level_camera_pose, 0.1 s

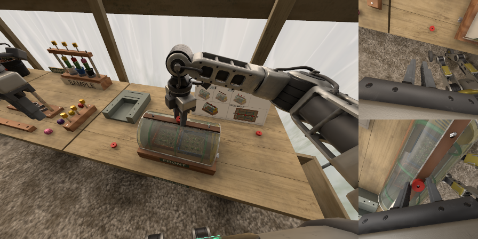R 2 326 307, 0 100 0, 51 0 -86, 36. L -407 239 241, 1 100 0, 97 -1 -24, 14. Base. Head -6 47. Camera 532, 0 73 68, 100 0 0
R501581327500600500551500414036 L398560310501600500597499476014 B500500500 E500500

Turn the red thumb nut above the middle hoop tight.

R501581327500600500586500448036 E499500
